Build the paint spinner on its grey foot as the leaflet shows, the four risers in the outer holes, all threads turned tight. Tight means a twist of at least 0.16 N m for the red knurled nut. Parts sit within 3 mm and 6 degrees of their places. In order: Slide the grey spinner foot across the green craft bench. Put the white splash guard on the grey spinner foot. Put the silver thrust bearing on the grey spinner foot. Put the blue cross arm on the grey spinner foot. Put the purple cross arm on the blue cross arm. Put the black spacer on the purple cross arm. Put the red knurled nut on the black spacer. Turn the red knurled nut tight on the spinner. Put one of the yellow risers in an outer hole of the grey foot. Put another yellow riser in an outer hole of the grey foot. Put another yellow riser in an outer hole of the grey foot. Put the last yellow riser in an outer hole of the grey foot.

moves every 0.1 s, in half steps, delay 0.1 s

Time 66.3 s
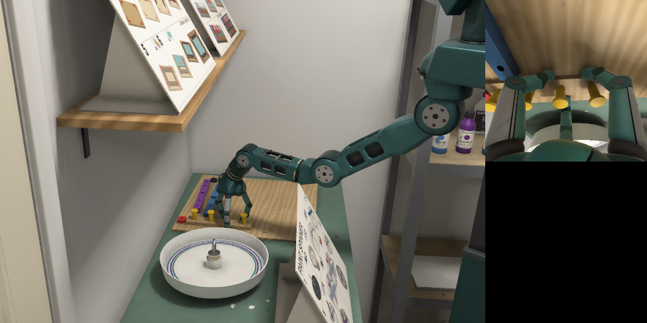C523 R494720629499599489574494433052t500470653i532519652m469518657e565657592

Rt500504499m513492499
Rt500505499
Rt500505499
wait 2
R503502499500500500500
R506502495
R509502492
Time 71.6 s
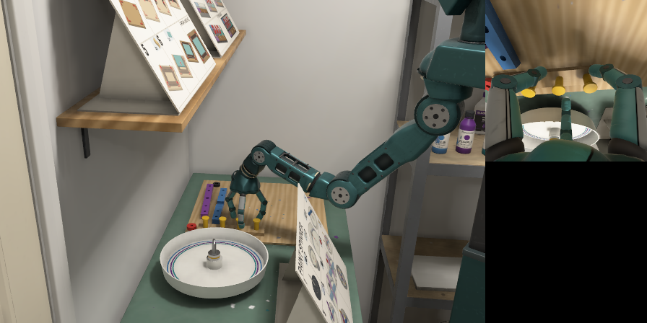C523 R505712619499599489577494437080t500454652i545526652m459523654e576670585

R500484500i497499500
Ri496498500
R500498500i496498500m501500500
hold
hold
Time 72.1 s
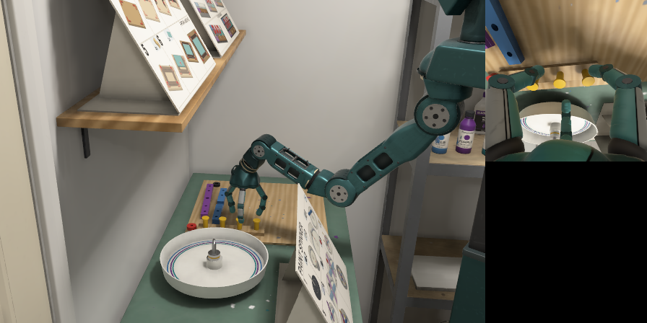C523 R505708619499599489577494437079t500452652i542524652m458524652e575669585

hold
R493486496495508503500t500505500i495497500m505497500
R483470488487518509500t500511500i491495500m509495500
R466462481476532516500t500512500i490494500m510494500
R455460476464546520500t500507500i494496500m506496500
R449462476459552523500t500505499i492495498m508495498
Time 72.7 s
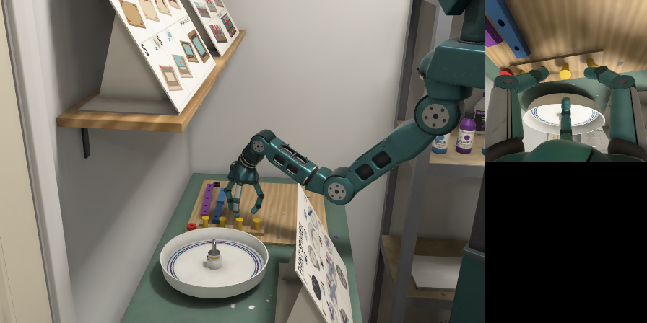C523 R501703616491598480569492428062t500461652i534520653m466520653e573667586

R445464481459552525500t500501500i498499500m502499500
R445462487457554522500t500503500i496498499m504498499
R446460492457554522500t500511497i487493496m513493496
R446458498457554522500t500500501i500500501m500500501
R446458504456552522500t500506499i491495498m509495498
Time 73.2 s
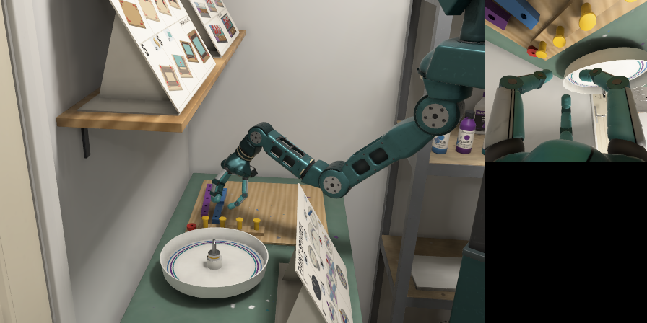C523 R485693612456580459532471410045t500468651i526515651m474515651e571664589

R448458511456552522500t500496502i506503503m494504503
R452458519456552520500
R456458526456554520500
R459458531454554519500i503502500m497502500
R464462535454552519500t500499500
